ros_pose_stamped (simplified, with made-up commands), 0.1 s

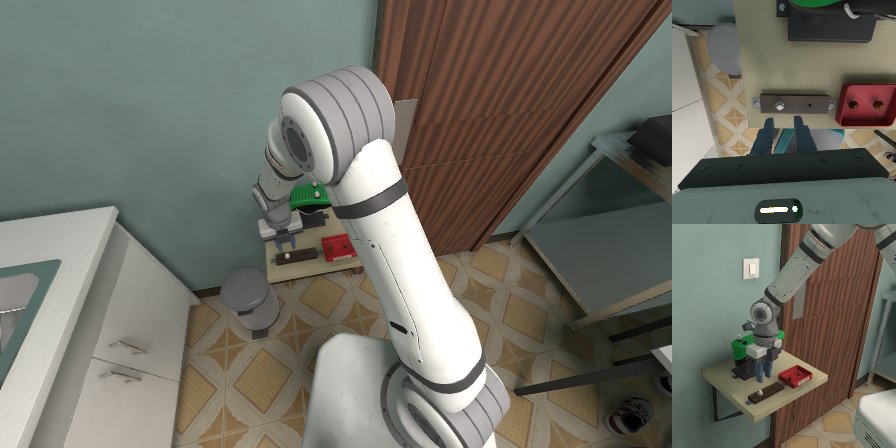R 401 372 85, 0 -1 -100, 45 -89 1, 28. Camera -2 162 749, 60 9 -79, 15 -99 0
pose: {position: {x: 0.4008, y: 0.3719, z: 0.0851}, orientation: {x: 0.973, y: 0.232, z: -0.003, w: 0.007}}
gripper: {position: 0.0280}

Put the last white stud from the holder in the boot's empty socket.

pose: {position: {x: 0.4047, y: 0.3811, z: 0.0712}, orientation: {x: 0.984, y: 0.178, z: -0.003, w: 0.002}}
